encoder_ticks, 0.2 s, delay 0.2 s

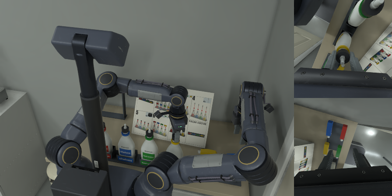R joints -69 -37 -65 97 -54 99 70, 298 -475 1138, 0 0 -100, -94 -33 0, 52. L joints -27 71 63 77 -62 90 -154, 323 -210 1056, -1 0 -100, 93 38 -1, 34. Torso joints 572. Base. Camera -577 -304 1891, 80 20 -57, 24 -97 -1
1262,1627,1306,3151,1434,3175,2850,52,1740,2851,2768,2919,1346,3075,299,34,572,0,0,2048

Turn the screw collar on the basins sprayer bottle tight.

1262,1627,1306,3151,1434,3176,2850,52,1740,2851,2767,2919,1345,3075,302,46,572,0,0,2048
